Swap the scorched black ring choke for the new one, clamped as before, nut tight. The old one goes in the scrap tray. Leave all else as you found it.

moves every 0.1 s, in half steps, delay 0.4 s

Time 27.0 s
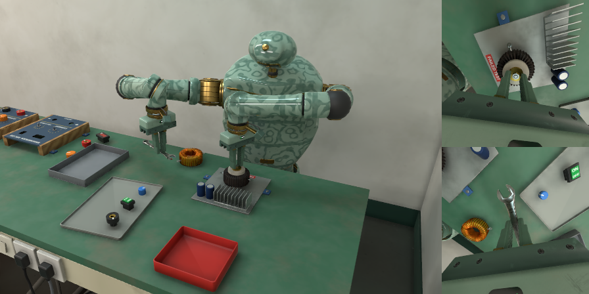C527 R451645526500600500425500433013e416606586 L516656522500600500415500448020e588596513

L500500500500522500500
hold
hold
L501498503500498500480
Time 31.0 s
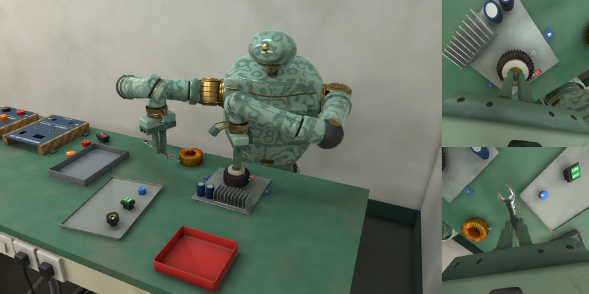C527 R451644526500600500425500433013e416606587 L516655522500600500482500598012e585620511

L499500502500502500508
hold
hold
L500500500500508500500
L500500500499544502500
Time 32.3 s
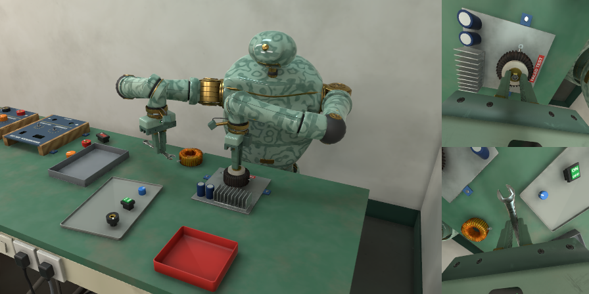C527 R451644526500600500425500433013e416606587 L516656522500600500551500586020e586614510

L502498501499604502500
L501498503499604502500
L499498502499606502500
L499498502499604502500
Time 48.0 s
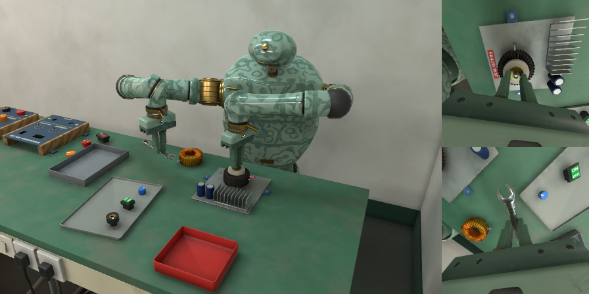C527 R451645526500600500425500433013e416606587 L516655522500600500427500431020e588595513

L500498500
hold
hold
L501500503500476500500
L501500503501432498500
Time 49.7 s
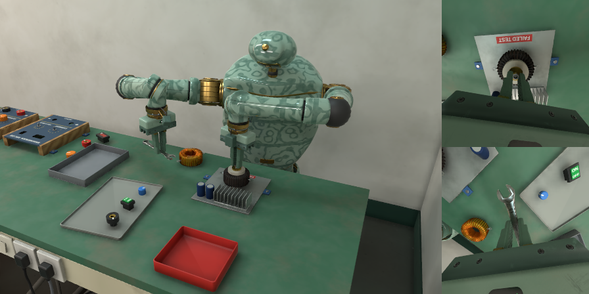C527 R451645525500600500426500433013e416606587 L516655521500600500581500441012e588601511

L502500505503390499500
L502500505503390499500e496532498
L502498505503416499500
L500492504503460499500
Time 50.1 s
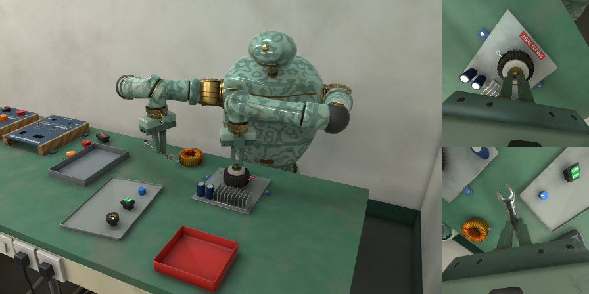C527 R451644526500600500425500433013e416607586 L516655521500600499598500519012e588606511

L500490504
L500492504500498500500
hold
hold
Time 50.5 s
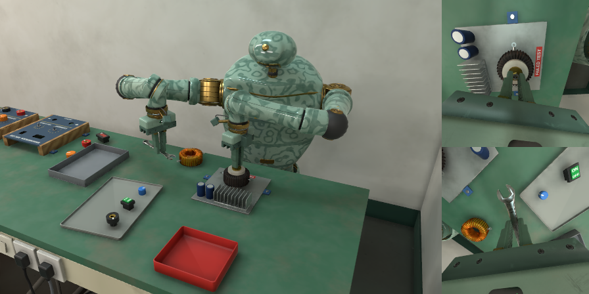C527 R451645525500600500425500433013e416606587 L516655521500600500565500576012e587611510

L511484492
L522470482
L544470463
L563480446
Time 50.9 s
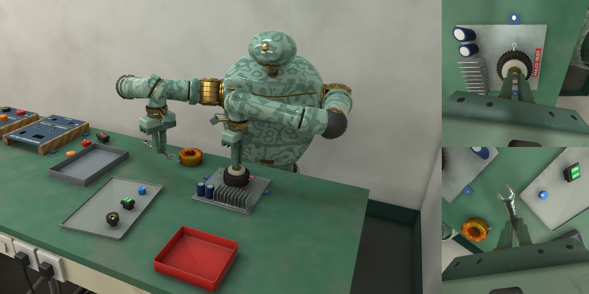C527 R451645526500600500425500433013e416606587 L516654522500600500563500578012e587611510

L574492437
L574504435
L571526438
L560550447
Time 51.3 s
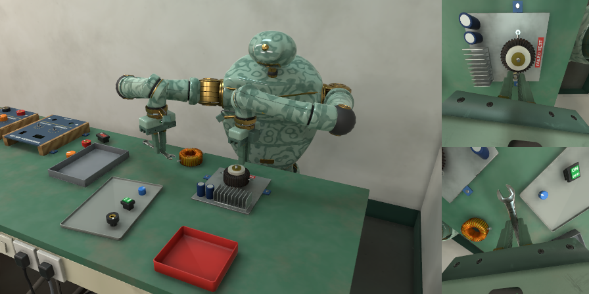C527 R451644526500600500425500433013e416606587 L523649515500600500563500578012e592607509

L545572461
L530582474
L516576485
L506560496
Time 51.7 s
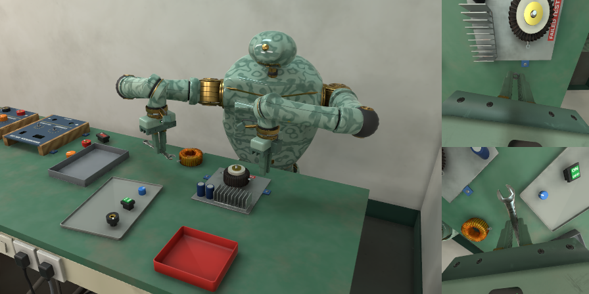C527 R451644526500600500425500433013e416606587 L538652501500600501563499578012e608608507

L502542501
L502526501
L500512500
hold
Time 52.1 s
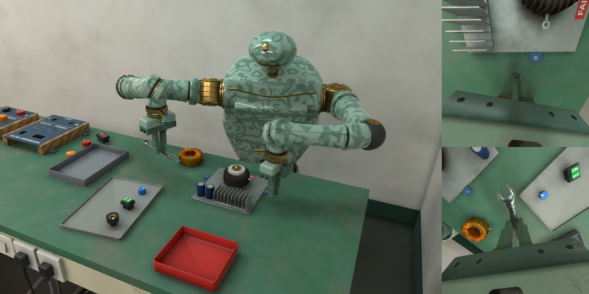C527 R451645526500600500425500433013e416607587 L544669496500600501563499578012e615618506

hold
L499502502500500500515
R500498500
hold
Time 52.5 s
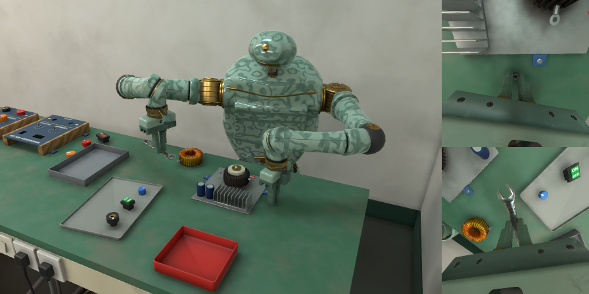C527 R451644526500600500426500433013e416606586 L544674496500600500563499578012e616622506

hold
L499496502
L499480502
L499458502
L497432505
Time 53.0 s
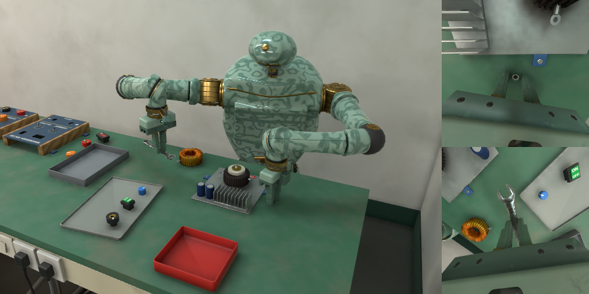C527 R451644526500600500426500433013e416606586 L544674496500600500563500578027e616622506

L493418510500500500508
L483414518
L469416529500500500513
L450442545
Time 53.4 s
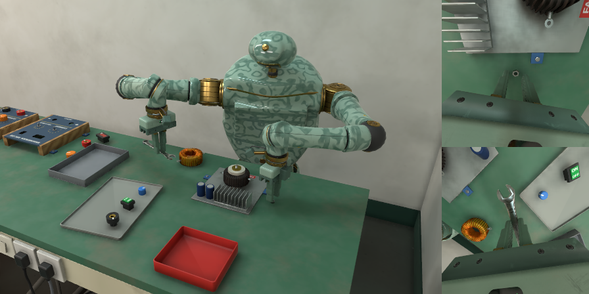C527 R451644525500600500425500433013e416606586 L544668496500600500563499578027e616619506

L434470560500500500513
L428488564e429504506
L428498564502500501512
L431508563
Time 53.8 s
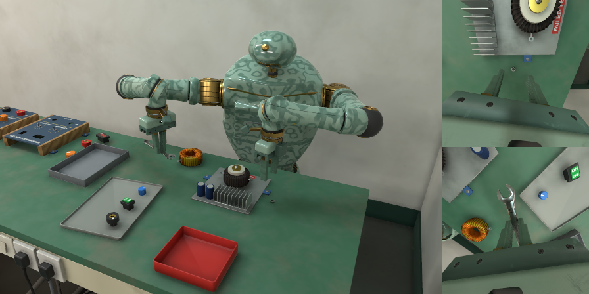C527 R451644525500600500425500433013e416606586 L538650501500600500563500578047e611608507

L437520559
L461536537
L486548516
L498542504
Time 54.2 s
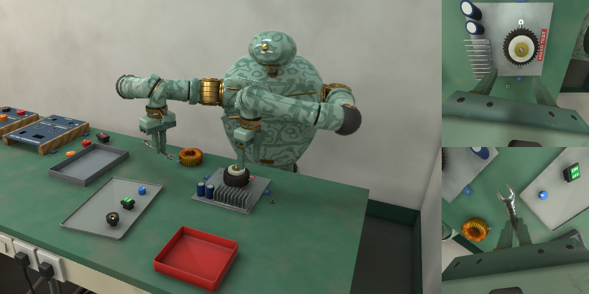C527 R451644525500600500425500433013e416606586 L523648515500600500563499578072e596607508

L500526500
hold
L502502501
L502500501498500499460
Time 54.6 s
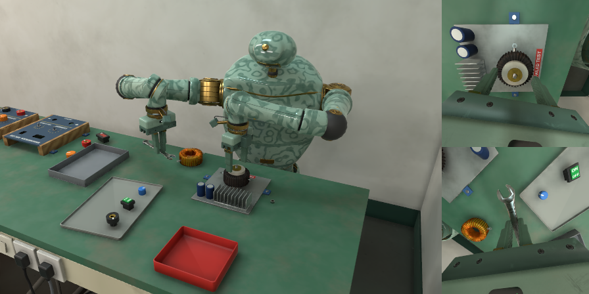C527 R451644525500600500426500433013e416606586 L516657522500600501563499578072e587612510

L500500500498500499460
L501498503500500500460
L502498501500500500490
L500498500500500500490
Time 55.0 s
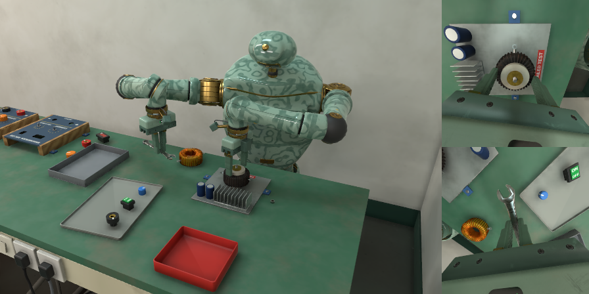C527 R451644525500600500425500433013e416606586 L516659522500600500563500578068e587614510

L500498500500500500490
hold
hold
hold
hold
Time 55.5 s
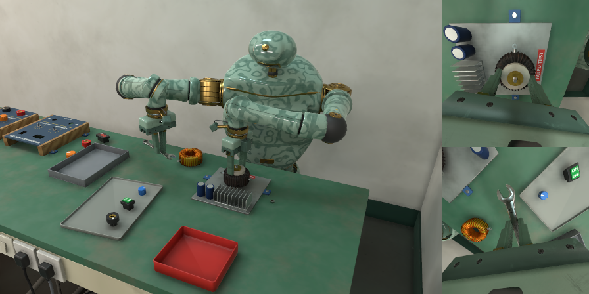C527 R451644525500600500425500433013e416606586 L516659522500600500563500578055e587614510

L501484503
L501466503
L501450503
L504440502
L525448498
L548462496
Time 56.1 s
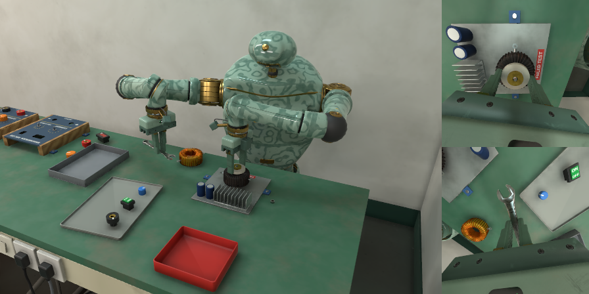C527 R451644525500600500425500433013e416606586 L516657522500600500563500578055e587613510

L562480496
L568492496500500500500
L569498495
L570500493
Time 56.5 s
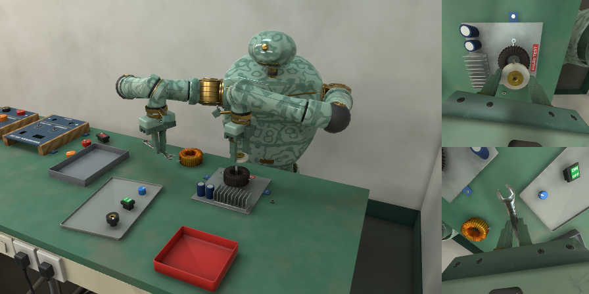C527 R451644525500600500425500433013e416606586 L521645521500600500563500578055e591605510

L569506495
L569514495
L564524495
L559534497
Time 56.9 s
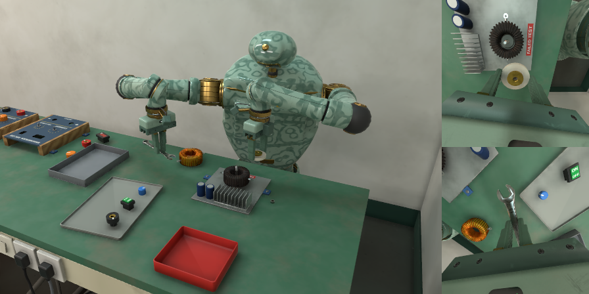C527 R451644525500600500425500433013e416606586 L534644520500600500563500578055e602605508

L550544497e549538503
L539552496
L528560497
L518562500
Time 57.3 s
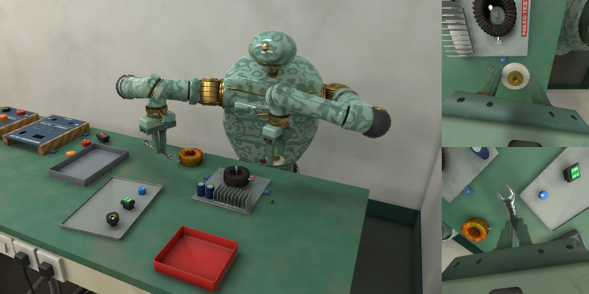C527 R451644525500600500425500433013e416606586 L548649518500600500563500578055e617608507

L511556501
L504544500
L502532501
L499524502
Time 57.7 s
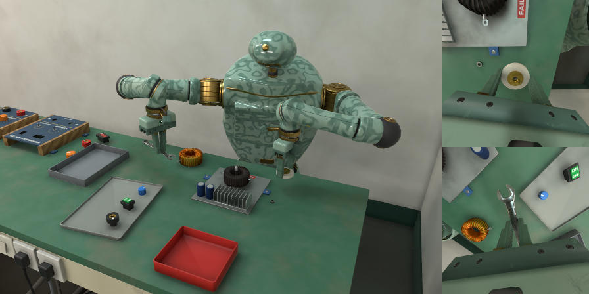C527 R451644525500600500425500433013e416606586 L557663517500600501563499578055e628619508

L499512502
hold
hold
L502500501498500499517
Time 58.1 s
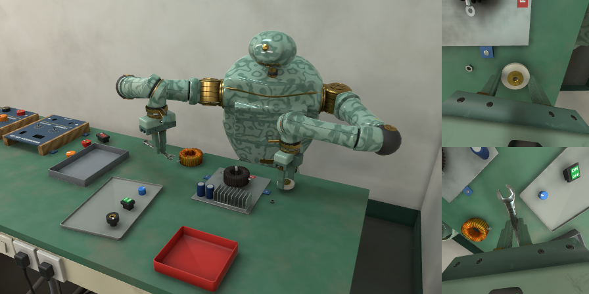C527 R451644525500600500425500433013e416606586 L557671517500600501563500578055e629624508

hold
L499500502500500500500
L499498502
L500486500
L500466500
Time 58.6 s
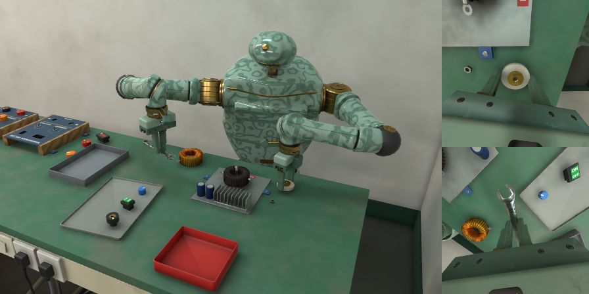C527 R451644525500600500425500433013e416606586 L557671517500600500563500578066e629624509

L494444504500500500503
L485424504
L464418505500500500508
L439428507
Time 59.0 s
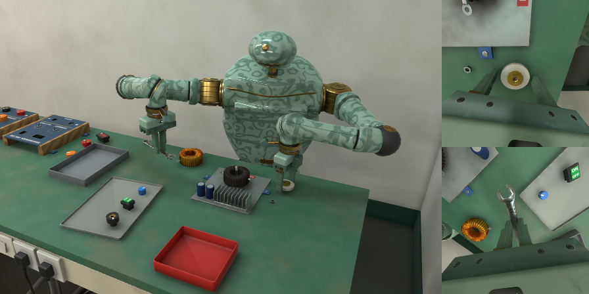C527 R451644525500600500425500433013e416606586 L557671517500600500563500578072e629624508

L418448510500502500510
L406472511
L400490511501502503511
L398502510
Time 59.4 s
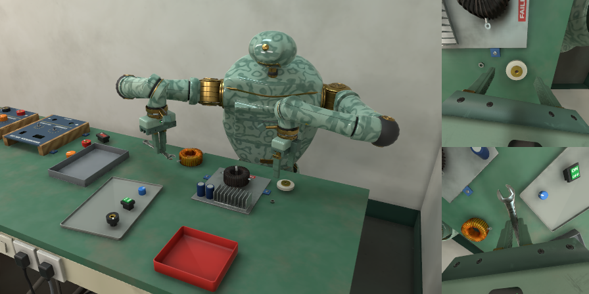C527 R451644525500600500425500433013e416606586 L553656518500600500563500578083e624614507

L407522510499500502506
L421546509
L445562505
L477570502
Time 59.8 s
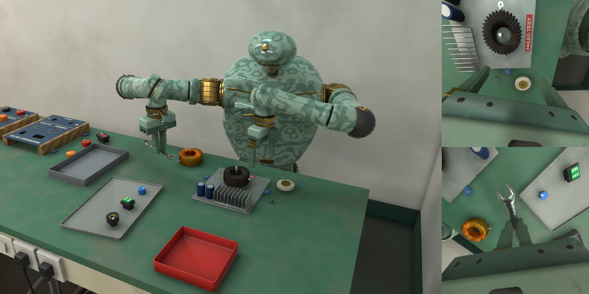C527 R451644525500600500425500433013e416606586 L533649520500600501564499577104e603608507

L496564500
L502546501500500500500
L502526501
hold
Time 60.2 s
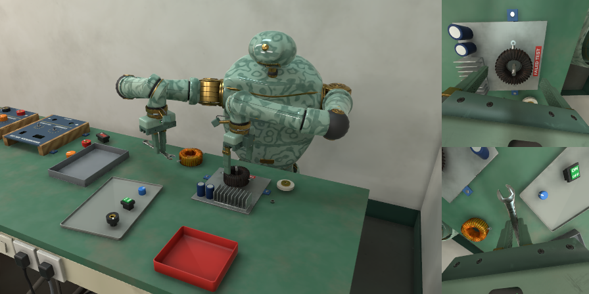C527 R451644525500600500426500433013e416606586 L516659522500600500564500577110e587615510

hold
L500500500499500502460
L500500500500500500460
L501498503500502500460
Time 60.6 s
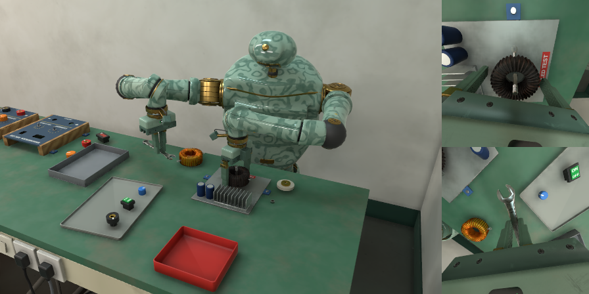C527 R451644525500600500425500433013e416606586 L516668522501600500564499577110e587619510

L501498503500500500490
L501498503500500500490
L501498503500500500490
hold
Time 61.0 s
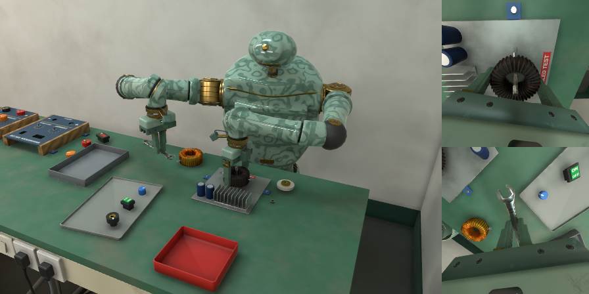C527 R451644525500600500425500433013e416606586 L516668522500600500564500577087e587620510

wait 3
L501478503
L501456503
L500428500e495460502
L500410500
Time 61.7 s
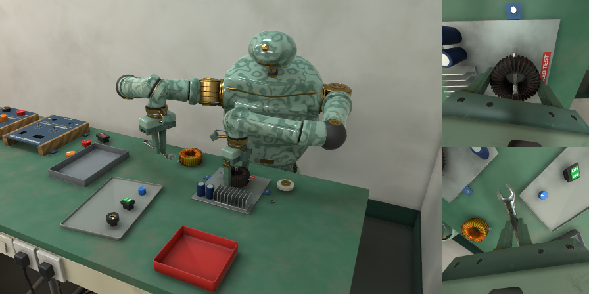C527 R451644525500600500425500433013e416606586 L516668522500600500564500577087e587620510

L499414502
L501430503
L501458503
hold
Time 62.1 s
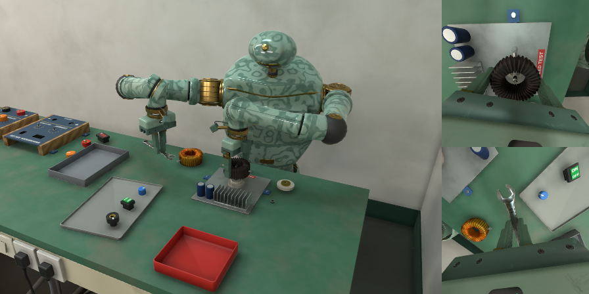C527 R451644525500600500425500433013e416606586 L516658522500600501564499577087e587615510

hold
hold
hold
hold
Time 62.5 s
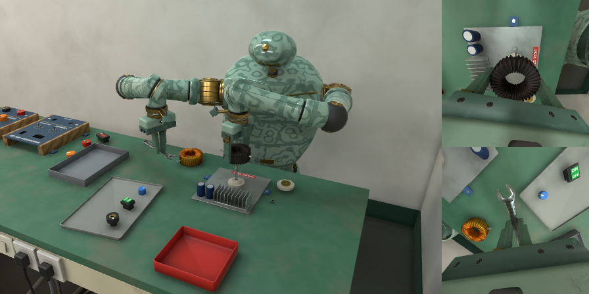C527 R451644525500600500425500433013e416606586 L516646522500600500564500577087e586606511

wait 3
B500500498
B500501492
B500502482
B500502473
B499503464
B499504456
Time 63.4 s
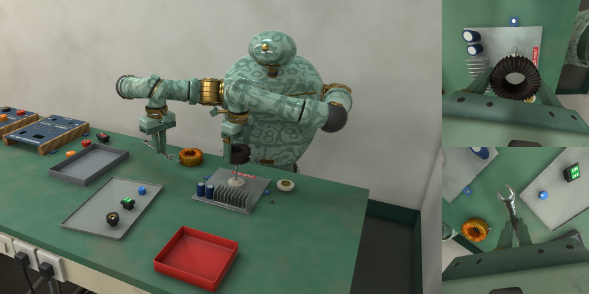C527 R451644526500600500425500433013e416606587 L515647522500600500564500577087e586606511

B499505449
B500505441
L501494503 B500506435
B499506430
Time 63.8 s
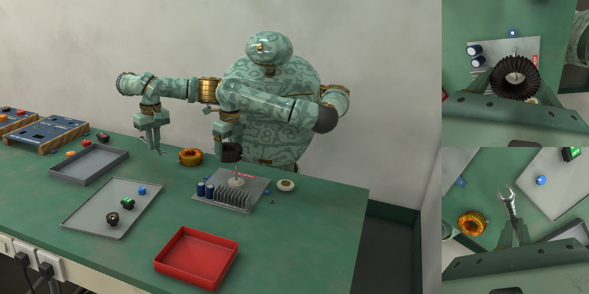C527 R443645534500600500420500440013e414606598 L507647525500600500570500571087e577606509

B499506427
B499507424
B500507422
B500507421
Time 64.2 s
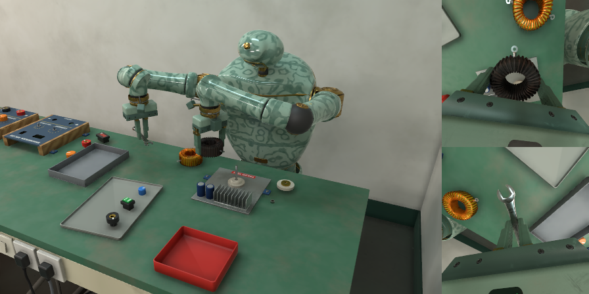C527 R429645556500600500411500455013e412606624 L491647536500600500582500558087e557606508

B499507420
B499507422
B499507425
B500506429
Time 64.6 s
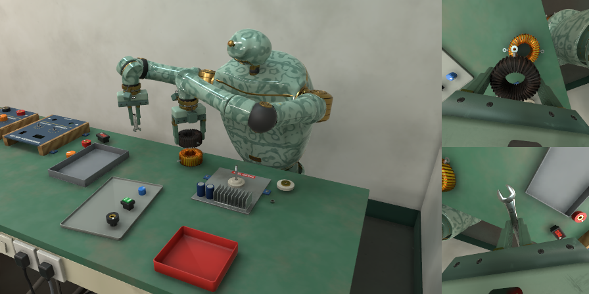C527 R418645588500600500403500477013e416606658 L473647554500600500593500537087e530606511

B500506433
B499505438
B499505444
B500504451
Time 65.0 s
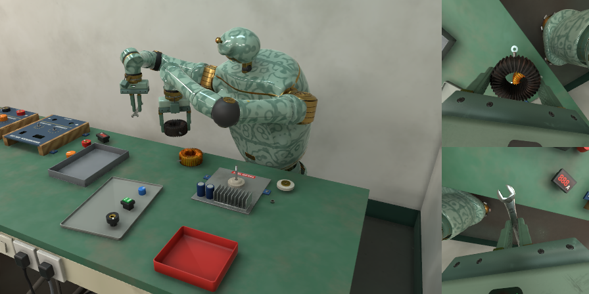C527 R413645627500600500400500503013e432606698 L457647579500600500599500511087e498606524

B500504459
B499503468
B499502477
B500501486
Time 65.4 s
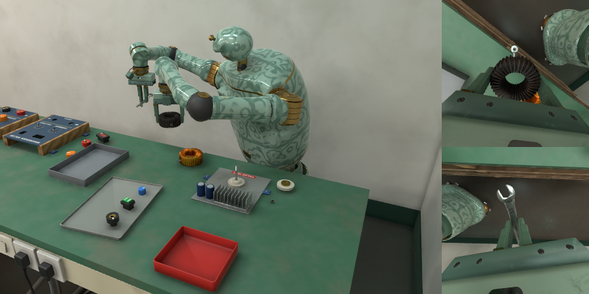C527 R416644651500600500402500520013e444606715 L452647597500600500600500495087e485606534

hold
hold
hold
hold
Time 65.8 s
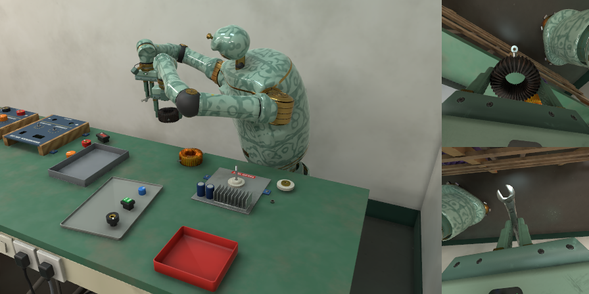C527 R420644665500600500405500530013e454606726 L450646608500600500599500484087e477606542

hold
L504494497
L508494479
L512494455
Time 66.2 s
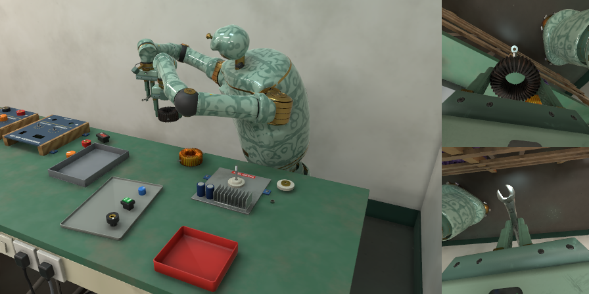C527 R420644667500600500405500531013e455606727 L449647609500600500599500483087e476606542

L518496429
L523498409
L526498393
L527498385
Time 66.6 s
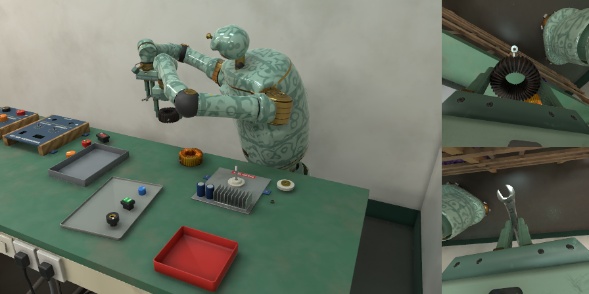C527 R420645667500600500405500531013e455606727 L450647606500600500599500483087e476606541

L529498381
L529498381
L529498381497500501500
L529498381
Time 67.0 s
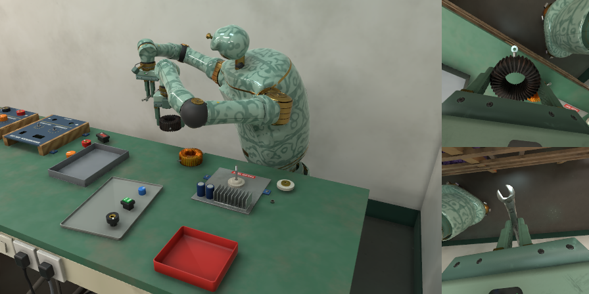C527 R420645666500600500405500531013e455606727 L454647585500600501599500483087e483607522

L530496379
L530498379
L530498379
L529496381
